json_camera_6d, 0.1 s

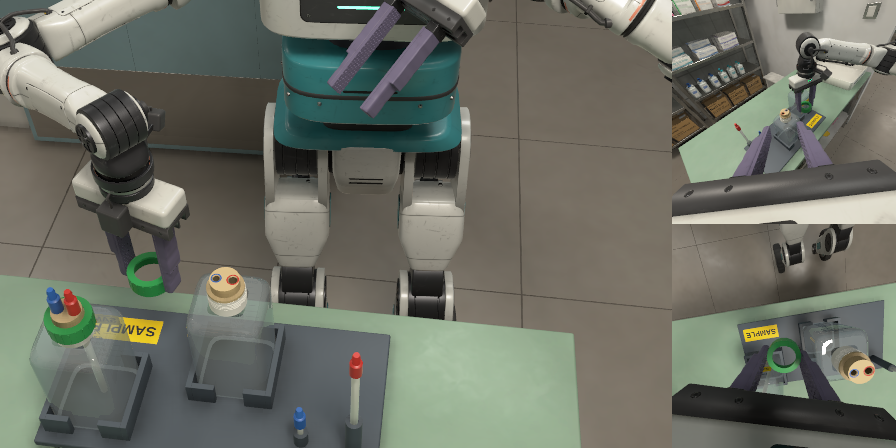R -242 62 1145, 0 66 75, 91 32 -28, 57. L 23 -156 1049, -62 78 8, -66 -57 49, 48. Camera 1088, 0 -66 -75
{"right": {"position": [-0.242, 0.062, 1.145], "rotation": [0.421, -0.683, 0.598, 0.907, 0.318, -0.276], "gripper": 0.057}, "left": {"position": [0.023, -0.156, 1.049], "rotation": [-0.426, -0.254, -0.869, -0.660, -0.570, 0.490], "gripper": 0.048}}

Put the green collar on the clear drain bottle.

{"right": {"position": [-0.230, 0.039, 1.111], "rotation": [0.290, -0.720, 0.630, 0.957, 0.220, -0.190], "gripper": 0.047}, "left": {"position": [0.023, -0.156, 1.050], "rotation": [-0.426, -0.254, -0.869, -0.659, -0.570, 0.490], "gripper": 0.048}}
